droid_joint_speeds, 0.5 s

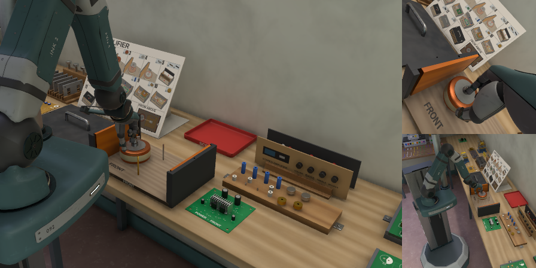R joints -95 32 129 -19 0, 8 472 89, 0 1 -100, -8 100 1, 21, tips 15 23 125, 14 74 126, 6 44 74. Torso joints 649. Base. Camera 597 -460 722, -31 82 -48, 92 38 5

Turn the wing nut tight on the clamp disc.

[0.04, 0.10, -0.24, 0.15, -0.01, 0.81, 0.000, 0.000, 0.000, 0.002, -0.002, 0.001, 0.000, 0.000, 0.000, 0.000, 0.000, 0.000, 0.002]
